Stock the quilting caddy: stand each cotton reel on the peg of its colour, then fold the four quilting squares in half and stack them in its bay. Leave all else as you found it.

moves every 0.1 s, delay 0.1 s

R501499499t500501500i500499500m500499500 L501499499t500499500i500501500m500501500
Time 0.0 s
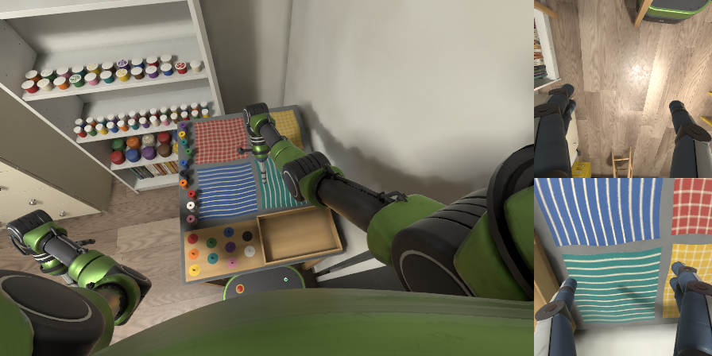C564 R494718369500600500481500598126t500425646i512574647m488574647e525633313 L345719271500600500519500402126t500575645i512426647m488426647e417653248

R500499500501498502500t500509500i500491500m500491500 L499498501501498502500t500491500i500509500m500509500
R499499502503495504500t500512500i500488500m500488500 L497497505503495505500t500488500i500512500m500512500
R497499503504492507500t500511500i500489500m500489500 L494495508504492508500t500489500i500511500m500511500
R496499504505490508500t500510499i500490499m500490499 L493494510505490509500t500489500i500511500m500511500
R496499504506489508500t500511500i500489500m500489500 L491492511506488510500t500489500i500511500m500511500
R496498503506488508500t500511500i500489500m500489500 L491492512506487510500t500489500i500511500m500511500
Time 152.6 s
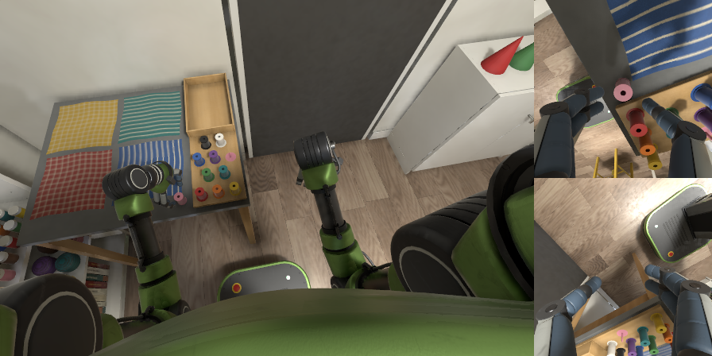C564 R529669341500600500467500405060t500461645i512538646m488538646e552655255 L421683328500600500530499595053t500536646i512466647m488466646e443655234

hold
L500507500499500500500
L500514500
L500520500
L500521500
L500522499
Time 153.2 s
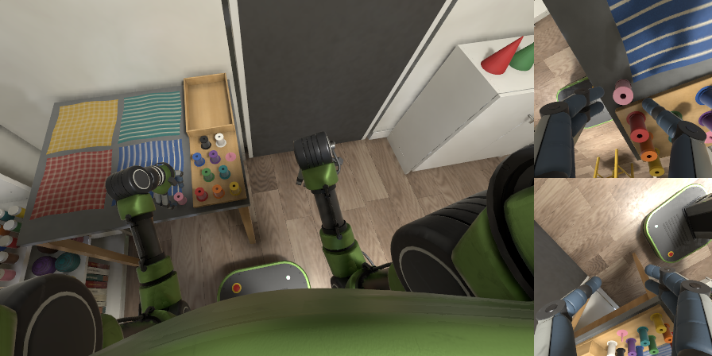C564 R529669341500600500467500405060t500461645i512538646m488538646e552655255 L421686328500600499530500595053t500536646i512466647m488466646e443655233

L500521499
L501515499
hold
hold
Lt500496500i500505500m500504500
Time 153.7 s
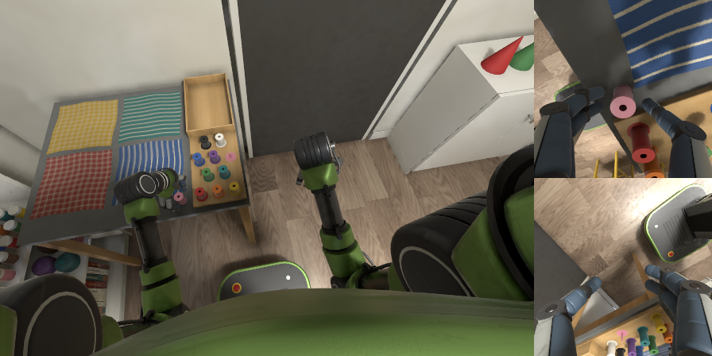C564 R529669341500600500467500405060t500461645i512538646m488538646e552655255 L421694328500600499530501595053t500536646i512466647m488466646e444655232

L500500499t500495500m500505500
Lt500495500i500505500
Lt500495500i500506500m500505500
Lt500494500i500506500m500505500
Li500506500m500505500
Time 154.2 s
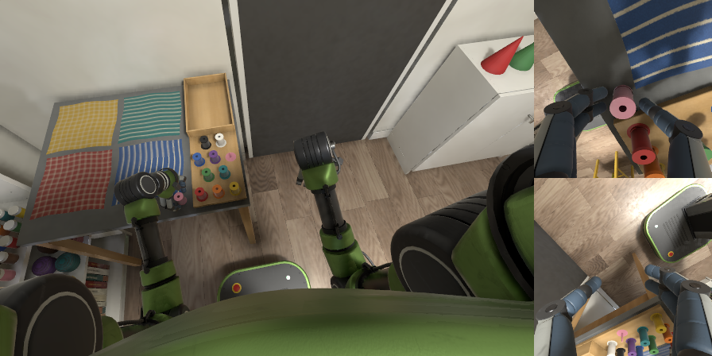C564 R529669341500600500467500405060t500461645i512538646m488538646e552655255 L421694328500600499530500595043t500530646i512471647m488470646e444655232

Lt500494500i500506500m500505500
Lt500494500i500506500m500505500
Lt500494500i500506500m500505500
Lt500494500i500506500m500505500
Lt500499500i500503500m500505500
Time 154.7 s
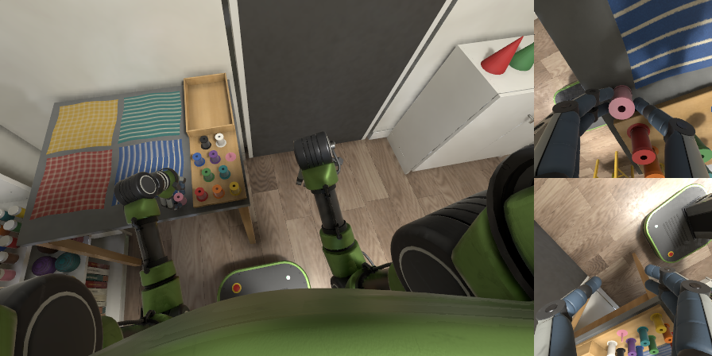C564 R529669341500600500467500405060t500461645i512538646m488538646e552655255 L421694328500600499530500595026t500522646i512480647m488478646e444655232

Lt500496498i500504498m500502499
Lt500488495i500509496m500507497
Lt500481492i500514495m500512496
Lt500480492i500515495m500514495
hold
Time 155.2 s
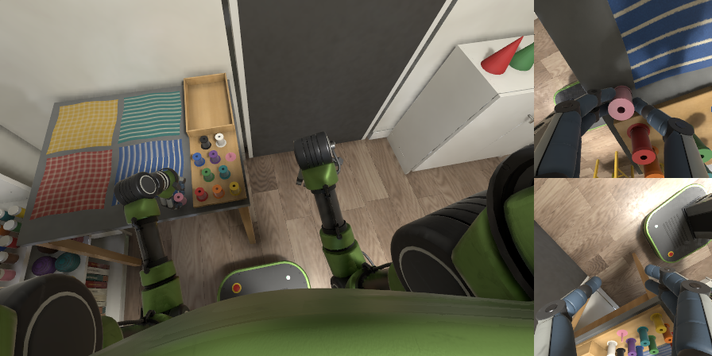C564 R529669341500600500467500405060t500461645i512538646m488538646e552655255 L421694328500600499530500595022t500520645i512482646m488479646e444655232

Lt500483493i500516494m500515495
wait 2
L500492500
L500484500
L500472500
L501463500500499500500
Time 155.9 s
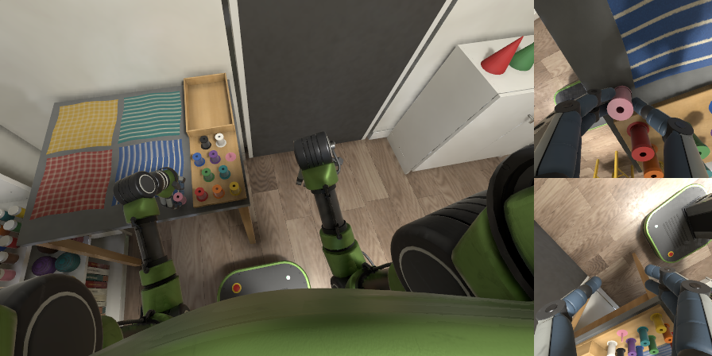C564 R529669341500600500467500405060t500461645i512538646m488538646e552655255 L421692328500600500530500595021t500519644i512481647m488479646e444655232

L505455504
L511453511500500500500
L522464523500502500500
L532479533500503500500
L539492540500504500500
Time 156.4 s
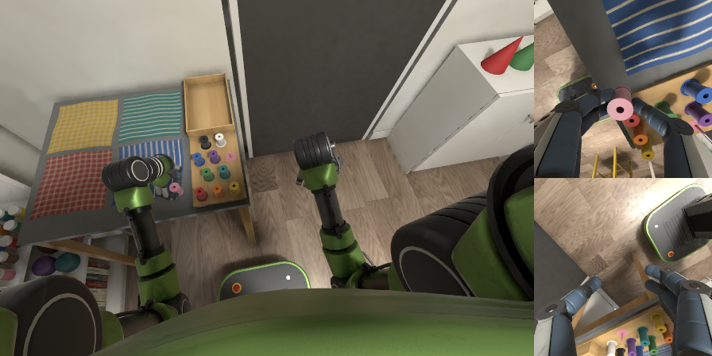C564 R529669341500600500467500405060t500461645i512538646m488538646e552655255 L425675333500600500530500595021t500519644i512481647m488479646e441655242

L542497544500504500500
L542499545500504500500
L543499545500504500500
L543499545501504500500
L542499544501504500500
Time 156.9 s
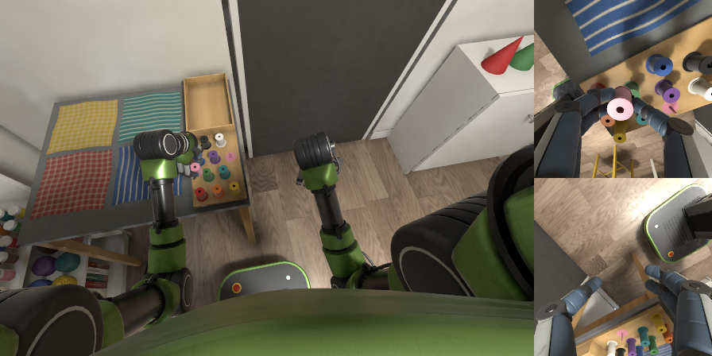C564 R529669341500600500467500405060t500461645i512538646m488538646e552655255 L440674349499600499535501594021t500519644i512481647m488479646e440654254

L542499544501504499500
L541499544501504499500
L538503540501504499500
L533507534501504500500
L522512522
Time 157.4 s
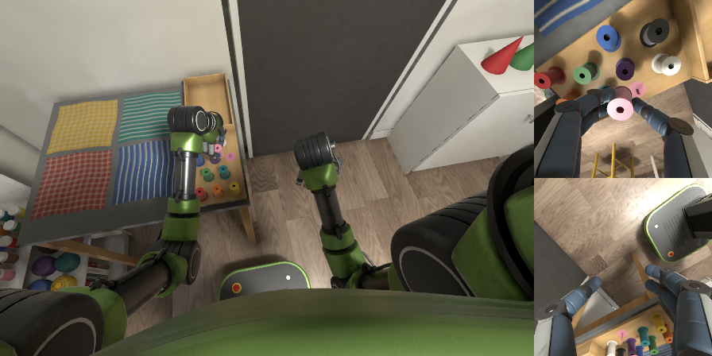C564 R529669341500600500467500405060t500461645i512538646m488538646e552655255 L456675367500600499540501592021t500519644i512481647m488479646e444649271

L512515511
L504512503
L501507500
hold
hold
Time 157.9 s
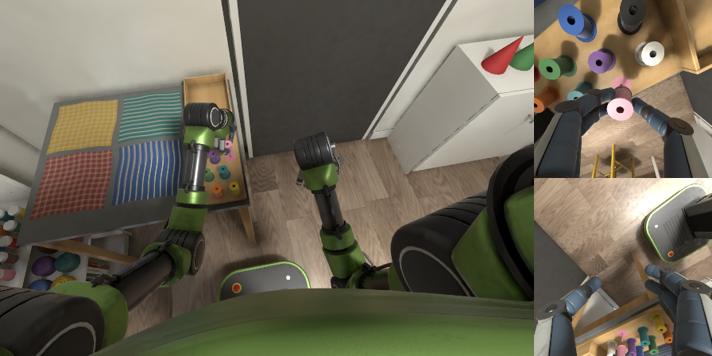C564 R529669341500600500467500405060t500461645i512538646m488538646e552655254 L462679373499600500542500591021t500519644i512481647m488479646e446648275

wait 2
L499500499
L499501498
L499502498
L500504498500500499500t500484494
L500505498
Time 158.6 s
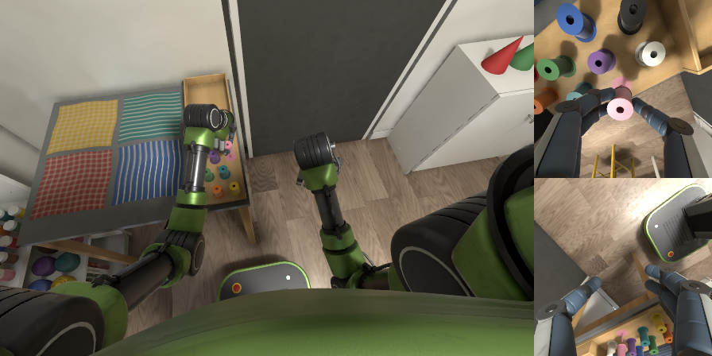C564 R529669341500600500467500405060t500461645i512538646m488538646e552655254 L462680373499600500542500591021t500519644i512481647m488479646e446648274

L500506498
L499506498
L499507499
L500507499
L500507499
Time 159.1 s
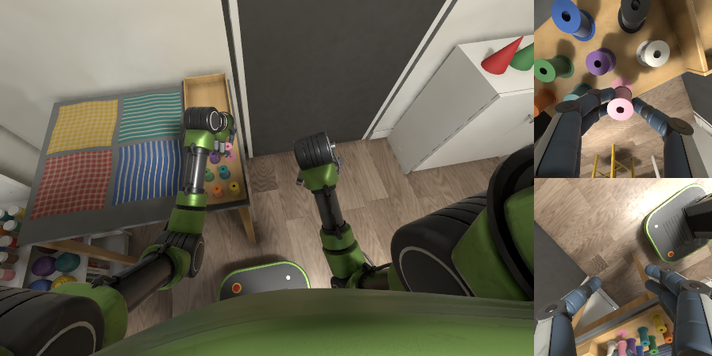C564 R529669341500600500467500405060t500461645i512538646m488538646e552655254 L462683373500600500542500591021t500519644i512482647m488479646e445648273

L500507499
L500507499
L500507499
L500507499
L500507499
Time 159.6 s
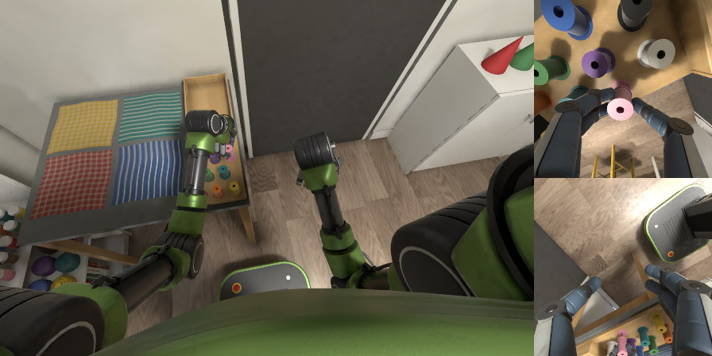C564 R529669341500600500467500405060t500461645i512538646m488538646e552655254 L462686373500600500542500591021t500519644i512482647m488479646e445648273

L500507499
L500507499
L500507499
L500506499
L500506499
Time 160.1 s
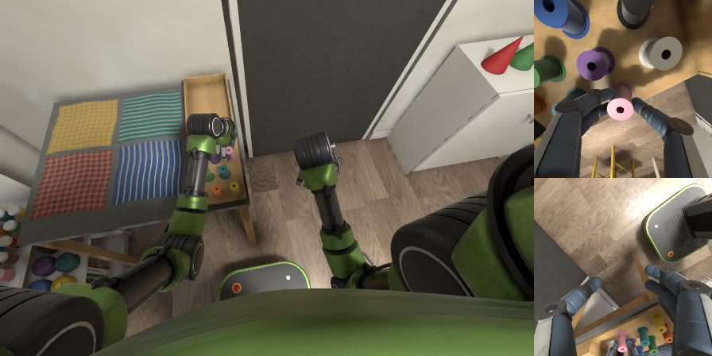C564 R529669341500600500467500405060t500461645i512538646m488538646e552655254 L462689373500600500542500591021t500519644i512482647m488479646e445649272

L500506499
L500505499
L500504499
L500499499
hold
